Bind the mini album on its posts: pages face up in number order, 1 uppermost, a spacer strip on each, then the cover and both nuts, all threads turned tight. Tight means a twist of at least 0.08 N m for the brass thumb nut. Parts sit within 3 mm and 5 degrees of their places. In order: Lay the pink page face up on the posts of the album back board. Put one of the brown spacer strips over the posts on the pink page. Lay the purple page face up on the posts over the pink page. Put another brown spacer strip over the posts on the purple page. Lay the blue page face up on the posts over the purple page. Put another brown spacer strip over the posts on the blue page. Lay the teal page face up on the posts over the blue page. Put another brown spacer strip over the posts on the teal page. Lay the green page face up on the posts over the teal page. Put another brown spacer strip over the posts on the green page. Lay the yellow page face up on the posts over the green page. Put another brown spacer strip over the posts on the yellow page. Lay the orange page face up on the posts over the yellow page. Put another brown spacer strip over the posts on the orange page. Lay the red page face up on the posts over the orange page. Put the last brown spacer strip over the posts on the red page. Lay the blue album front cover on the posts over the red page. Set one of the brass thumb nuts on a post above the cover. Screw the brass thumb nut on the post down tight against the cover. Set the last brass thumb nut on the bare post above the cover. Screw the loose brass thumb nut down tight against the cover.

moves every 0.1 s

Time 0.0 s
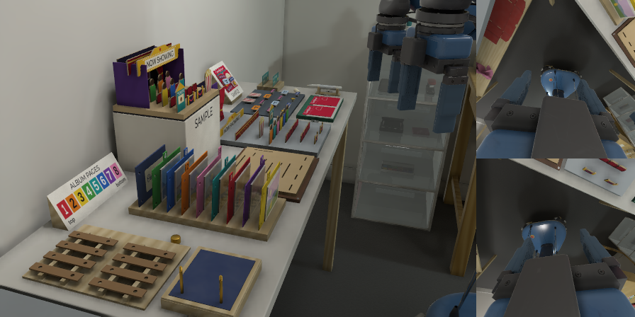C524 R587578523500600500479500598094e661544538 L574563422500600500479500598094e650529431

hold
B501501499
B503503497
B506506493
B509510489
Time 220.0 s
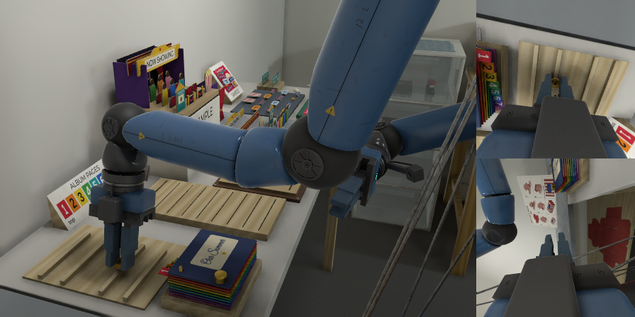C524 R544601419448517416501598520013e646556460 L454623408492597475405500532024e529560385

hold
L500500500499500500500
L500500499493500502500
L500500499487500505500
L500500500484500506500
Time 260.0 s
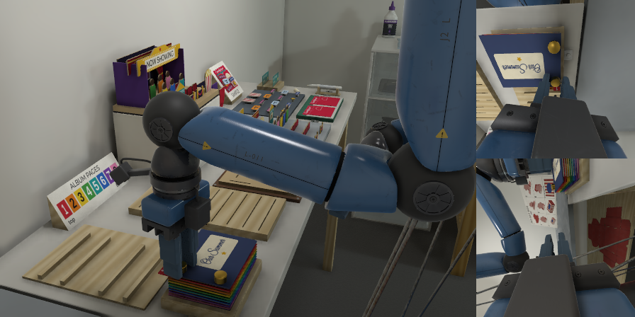C524 R544601419448517416501598520013e646556460 L482611391500600500448500414025e559563372

L500500500500500500485
hold
hold
hold
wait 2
L500499500500504500500
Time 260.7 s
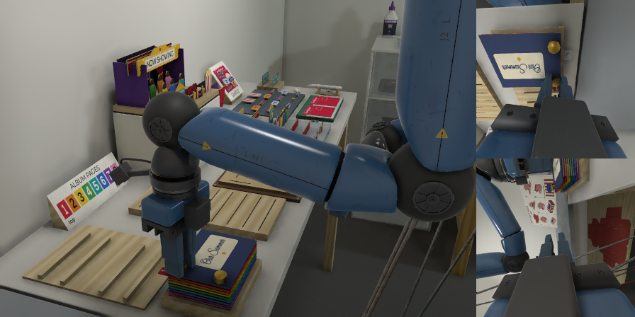C524 R544601419448517416501598520013e646556460 L482611391500600500448500414017e559563372

L500499500500523500500
L500500500500543500500
L500499500500551500500
L500499500500553500500
L500500500500554500500
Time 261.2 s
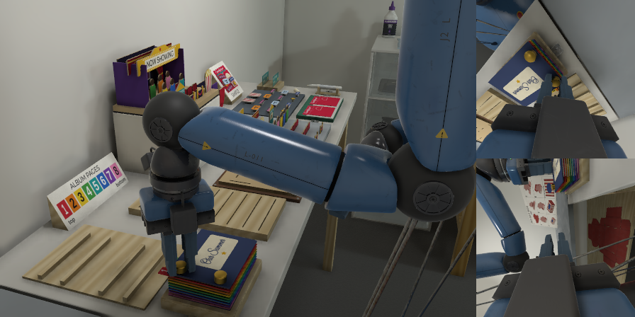C524 R544601419448517416501598520013e646556460 L482611391500600500404500473017e559563372

L500500500500554500500
L500500500500553500500
L500500500500553500500
L500500500500554500500
L500499500500554500500
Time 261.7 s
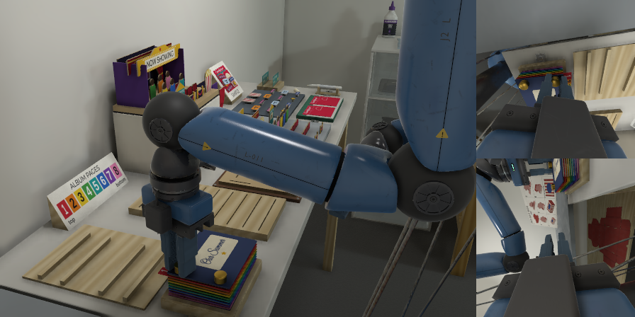C524 R544601419448517416501598520013e646556460 L482611391500600500427500569017e559563372

L500500500500553500500
L500500500500553500500
L500500500500554500500
L500500500500554500500
L500500500500553500500
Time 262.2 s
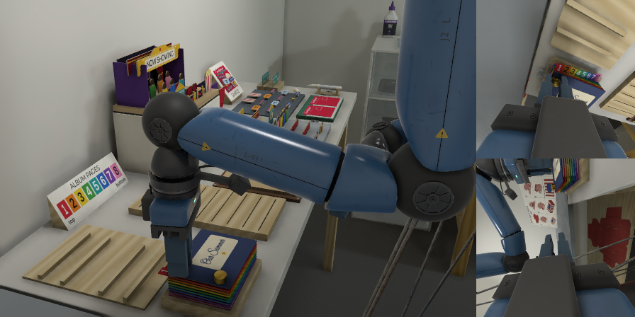C524 R544601419448517416501598520013e646556460 L482612391500600500521500598017e559563372

L500500500500553500500
L500500500500554500500
L500500500500554500500
L500500500500553500500
L500500500500553500500
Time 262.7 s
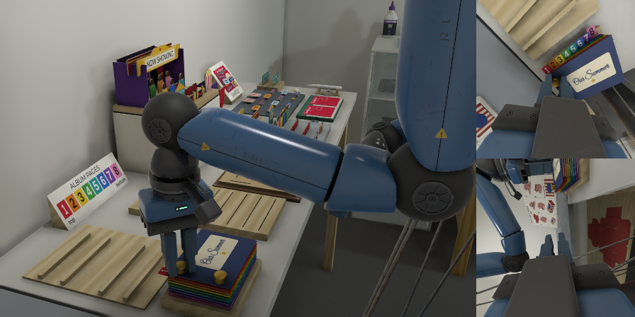C524 R544601419448517416501598520013e646556460 L482612391500600500595500533017e558563372

L500500500500554500500
L500500500500554500500
L500500500500553500500
L500500500500553500500
L500500500500554500500
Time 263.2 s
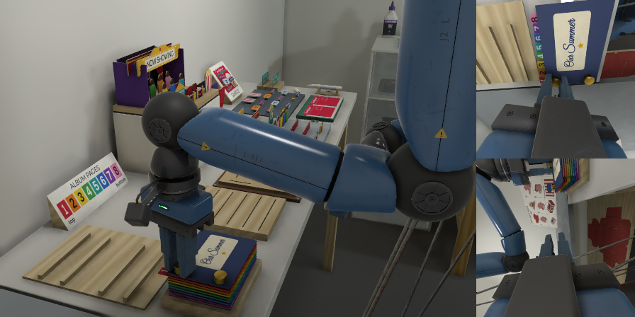C524 R544601419448517416501598520013e646556460 L482612391500600500577500436017e558563372

L500500500500554500500
L500500500500553500500
L500500500500550500500
L500500500500531500500
hold
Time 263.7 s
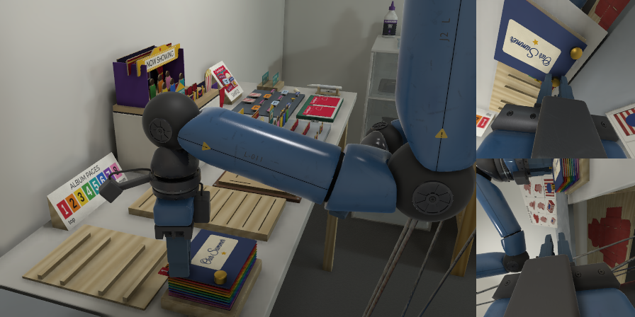C524 R544601419448517416501598520013e646556460 L482612391500600500499500400017e559563372

hold
L500500500500500500500
L500500500500500500510
L500500500500500500508
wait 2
L500499500500497500500
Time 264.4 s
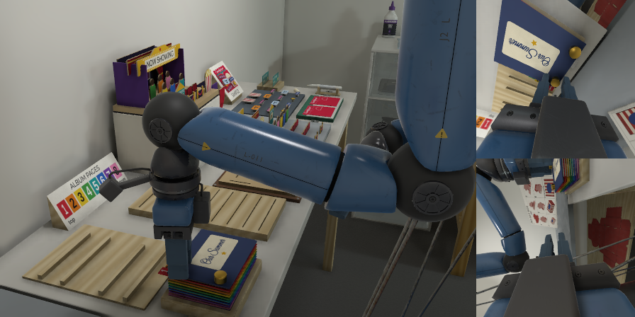C524 R544601419448517416501598520013e646556460 L482612391500600500498500400025e559563372

L500499500500479500500
L500500500500460500500
L500500500500452500500
L500500500500451500500
L500500500500450500500
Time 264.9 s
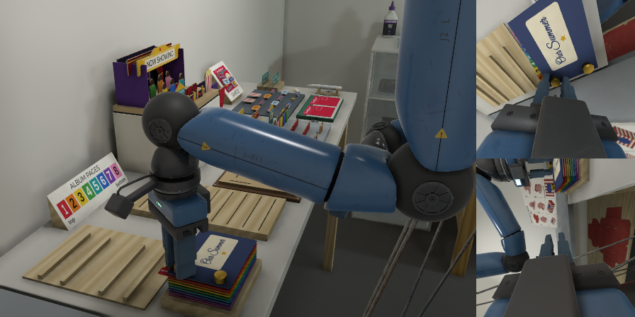C524 R544601419448517416501598520013e646556460 L482612391500600500563500422025e559563372

L501500500500450500500
L501499500500451500500
L500499500500451500500
L500500500500450500500
L500500500500450500500
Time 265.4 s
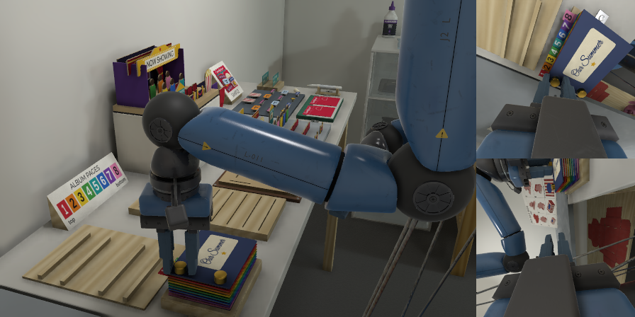C524 R544601419448517416501598520013e646556460 L482611391500600500600500506025e559563372

L500500500500451500500
L500500500500451500500
L500500500500451499500
L500500500500450499500
L500499500500450500500
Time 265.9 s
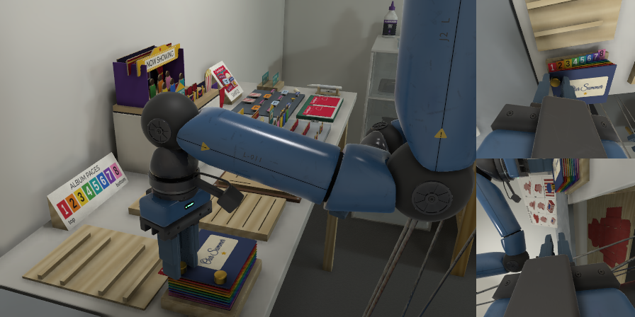C524 R544601419448517416501598520013e646556460 L482612391501600500553500585025e558563372

L500500500500451500500
L500500500500451500500
L500500500500450500500
L500500500500450500500
L500499500500451500500
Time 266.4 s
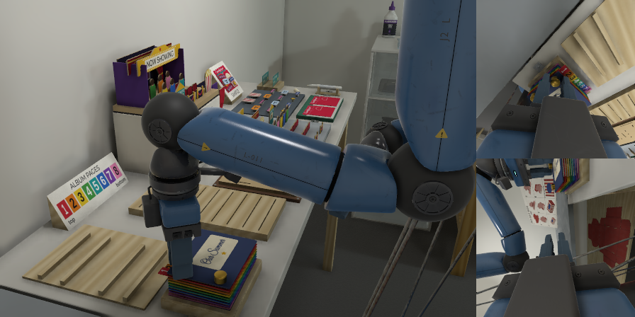C524 R544601419448517416501598520013e646556460 L482612391500600500461500592025e559563372

L500499500500451500500
L500500500500454500500
L500500500500472500500
L500500500500491500500
hold
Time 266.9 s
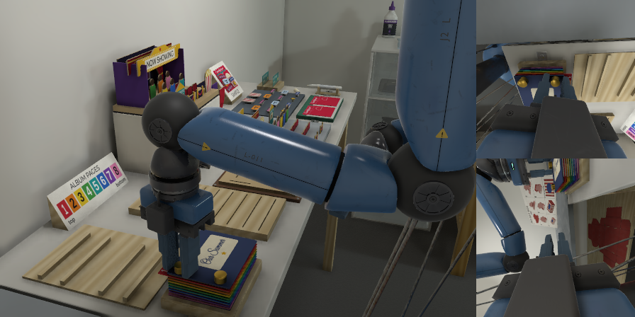C524 R544601419448517416501598520013e646556460 L482612391500600500414500552025e559563372

L500500500500500500484
hold
hold
hold
hold
hold
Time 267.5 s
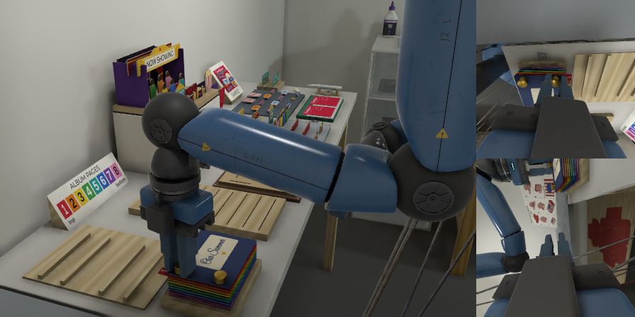C524 R544601419448517416501598520013e646556460 L482612391500600500414500552017e559563372

L500499500500504500500
L500499500500523500500
L500500500500543500500
L500500500500551500500
L500500500500553500500
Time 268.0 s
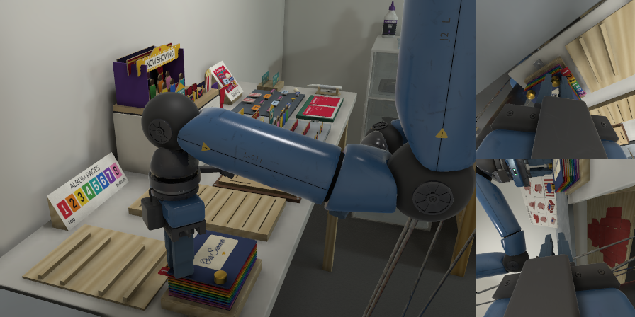C524 R544601419448517416501598520013e646556460 L482612391500600500463500593017e559563372

L500500500500554500500
L500500500500554500500
L500500500500554500500
L500500500500553500500
L500500500500553500500
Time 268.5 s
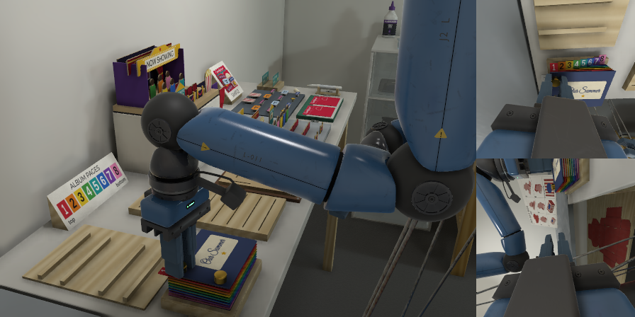C524 R544601419448517416501598520013e646556460 L482612391501600500561500580017e558563372

L500500500500554500500
L500500500500554500500
L500500500500554500500
L500500500501554500500
L500500500501554500500
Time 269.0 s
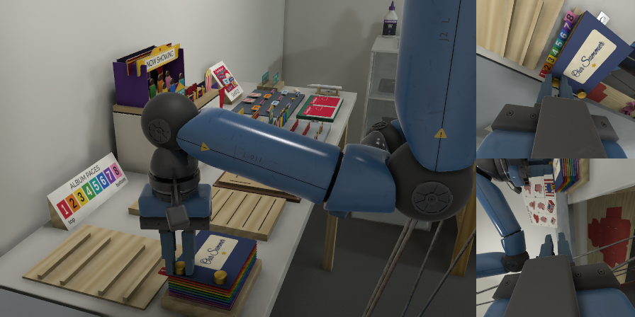C524 R544601419448517416501598520013e646556460 L482612391501600500599499489017e558563372

L500500500500554500500
L500500500500550501500
L500500500500531500500
L500500500500511500500
hold
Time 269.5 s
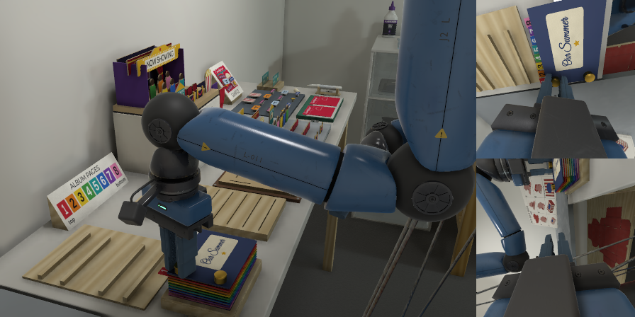C524 R544601419448517416501598520013e646556460 L482612391500600500577500436018e558563372

hold
L500500500500512500500
L500500500500522500500
L500500500500515500500
L500500500500505500500
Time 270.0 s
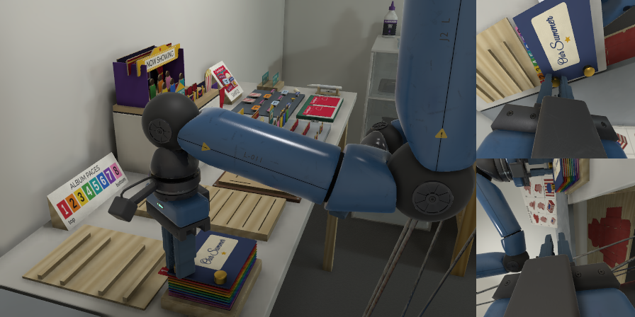C524 R544601419448517416501598520013e646556460 L482612391500600500562500422017e559563372

hold
hold
L500499500500520500500
L500499500500537500500
L500500500500528500500
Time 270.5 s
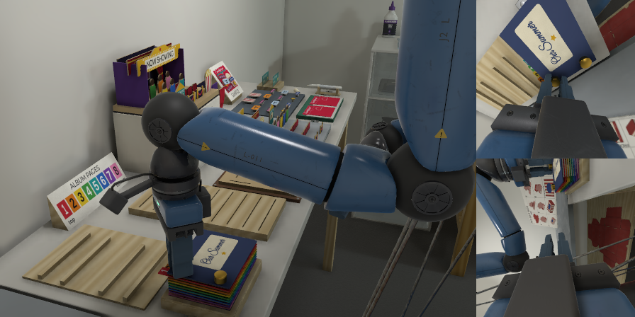C524 R544601419448517416501598520013e646556460 L482612391500600500533500406018e559563372

hold
hold
hold
L500500500500501500514
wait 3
L501500500500500500500
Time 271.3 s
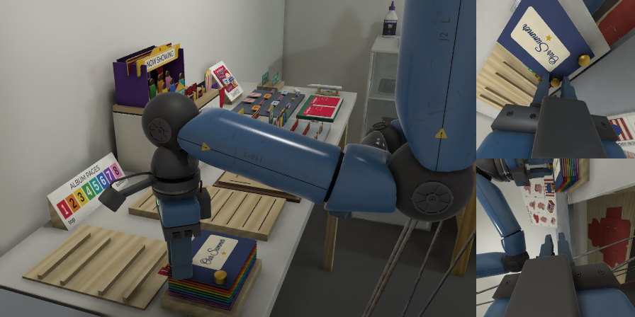C524 R544601419448517416501598520013e646556460 L482612391500600500529500404032e559563372

hold
L500495500
L500486500
L496475501501500502500
L490463503502500505500
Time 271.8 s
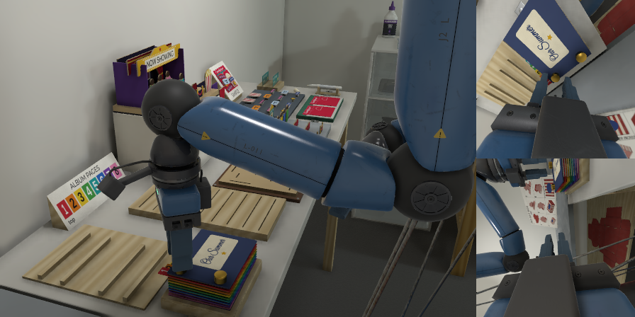C524 R544601419448517416501598520013e646556460 L481606392499600500529501404032e558563372

L483457506503500509500
L476458508504500513500
L476464508504500512500
L483474507503500509500
L490485504502500506500
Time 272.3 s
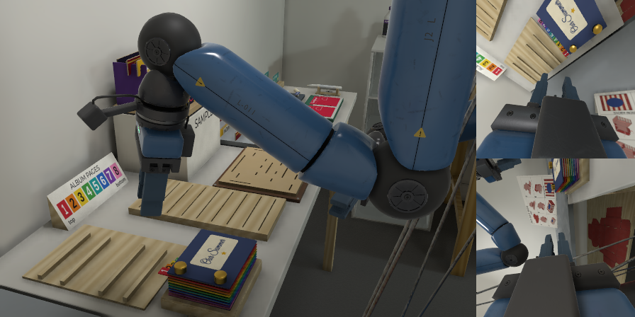C524 R544601419448517416501598520013e646556460 L471585395479598506528512405032e552563374

L496495501
L499499500
hold
hold
hold
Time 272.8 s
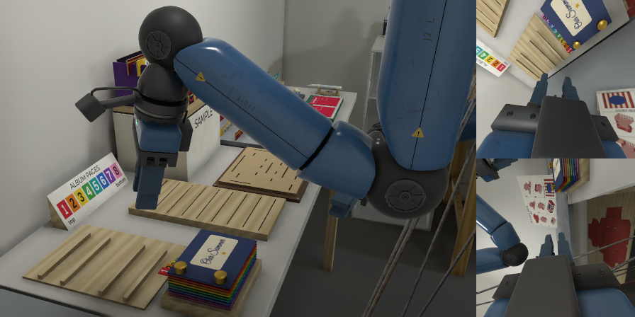C524 R544601419448517416501598520013e646556460 L470584396477597507528513405032e552563374

hold
hold
hold
hold
hold
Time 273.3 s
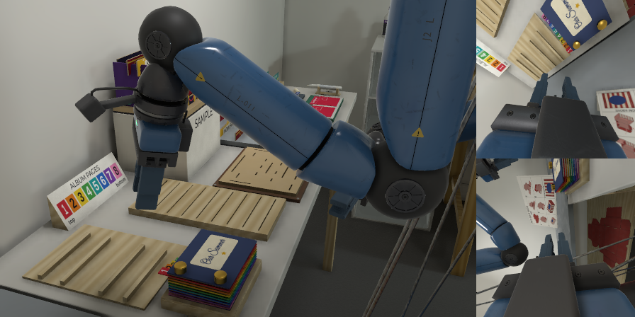C524 R544601419448517416501598520013e646556460 L470584396477597507528513405032e552563374

done
